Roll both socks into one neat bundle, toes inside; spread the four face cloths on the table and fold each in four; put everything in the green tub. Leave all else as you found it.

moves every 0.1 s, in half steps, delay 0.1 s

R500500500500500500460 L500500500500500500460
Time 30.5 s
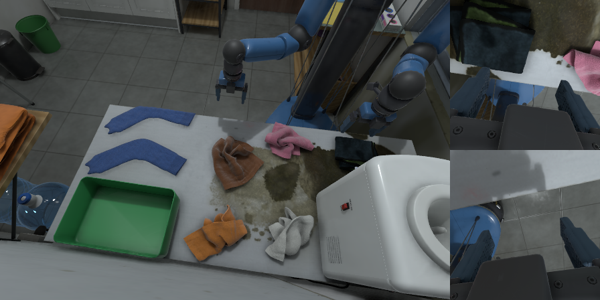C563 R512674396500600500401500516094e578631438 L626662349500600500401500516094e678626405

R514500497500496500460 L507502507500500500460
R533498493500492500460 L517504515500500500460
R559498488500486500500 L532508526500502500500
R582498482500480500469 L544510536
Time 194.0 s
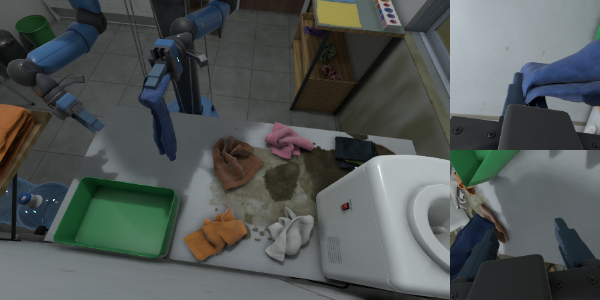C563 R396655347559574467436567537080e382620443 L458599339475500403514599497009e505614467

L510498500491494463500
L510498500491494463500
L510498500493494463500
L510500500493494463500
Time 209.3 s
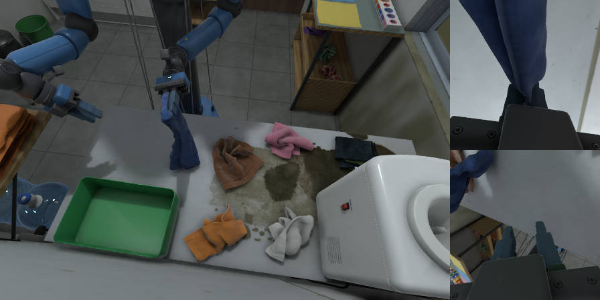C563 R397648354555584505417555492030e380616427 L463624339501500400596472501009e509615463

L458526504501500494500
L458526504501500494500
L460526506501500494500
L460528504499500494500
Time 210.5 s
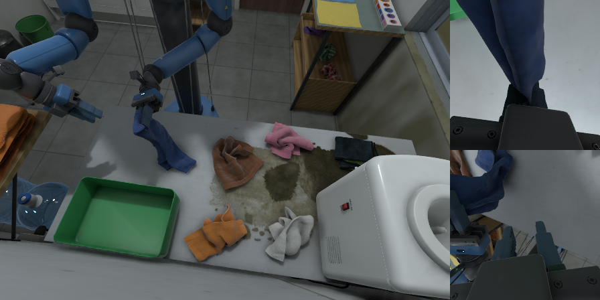C563 R397648354555584505417555492030e380616427 L435646342500499400591458500009e498620442

L460538504501502494500
L462538501501502494500
L460538502501502494500
L460538504501502494500
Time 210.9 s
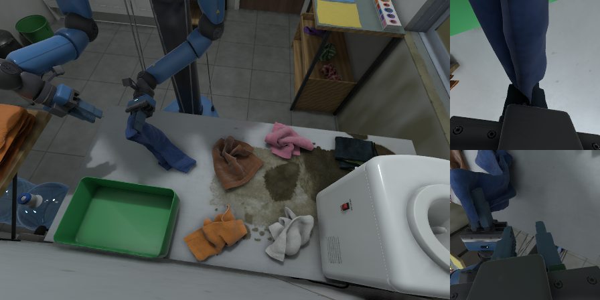C563 R397648354555584505417555492030e380616427 L427654343499499400589454499009e492620438

L462536505501502494500
L470530502501500494500
L478522502
L488510500
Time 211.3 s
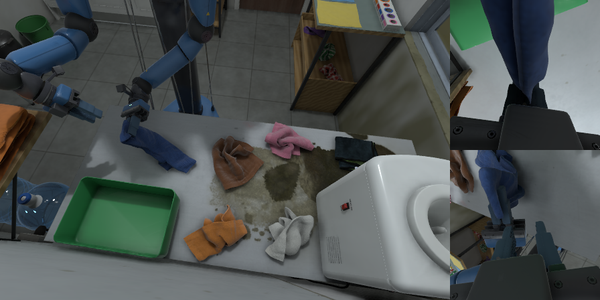C563 R397648354555584505417555492030e380616427 L420661343498499400587450499009e483620433

R500500500
L500500500
hold
hold
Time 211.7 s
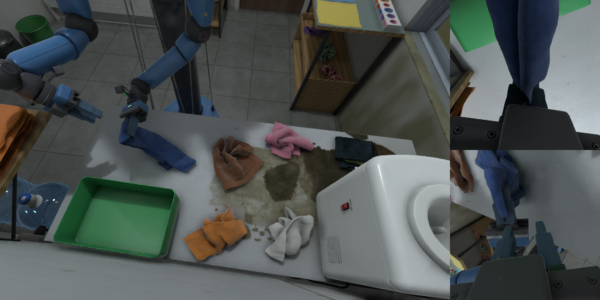C563 R397648354555584505417555492030e380616427 L419662344498500400587450498009e481620432

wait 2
R509500496500502502508
R521500492498504502500
R534500487499508504500
R542502486501510504500
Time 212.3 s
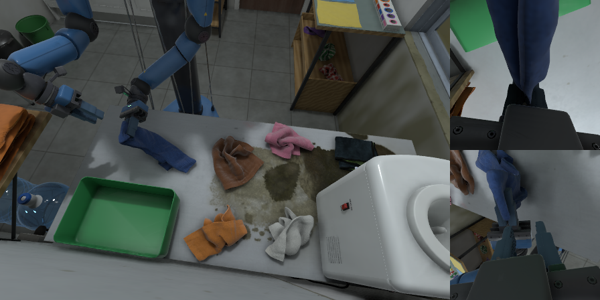C563 R399648353554584504416554493030e380616427 L419662344498500400587450499009e481620432

R544504485501512504500
R544506483499512504500
R536508489499508504500
R526512495
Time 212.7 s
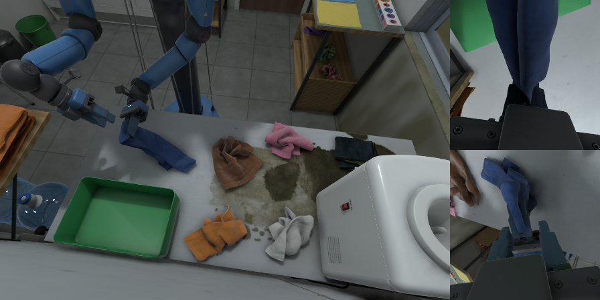C563 R408649349551586500414551500038e383616427 L419662343498500400587450499009e481620432

R518516497500502500500
R514518499
R512520500
R510520500
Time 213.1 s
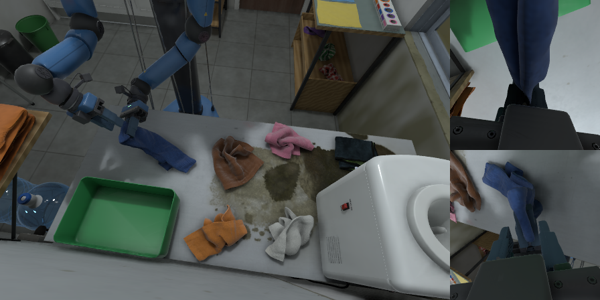C563 R413653348550586499414550502038e385617428 L419662343498500400587450498009e481620432

R512520500
R513520502
R509516502
R506510501
